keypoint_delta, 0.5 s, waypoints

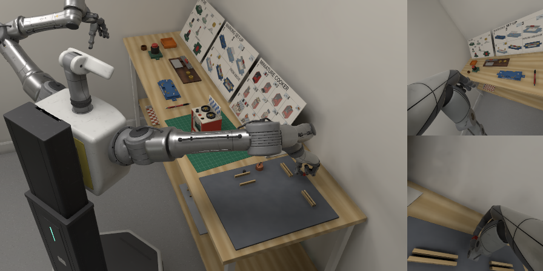R 447 1111 1133, 0 100 0, 100 0 4, 1, tips 18 39 122, 19 64 123, 7 48 73, -11 45 65. L -445 769 1608, 0 100 0, -30 0 -95, 104, tips 9 10 133, 25 -112 135, 6 -113 135, -11 -113 131. Base. Camera 1148, 2 63 78, 100 -3 0

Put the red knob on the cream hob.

R366442533503500498494500500t500504499i501496499m500500500r500500499 L500500500500500499500500499 B500500500
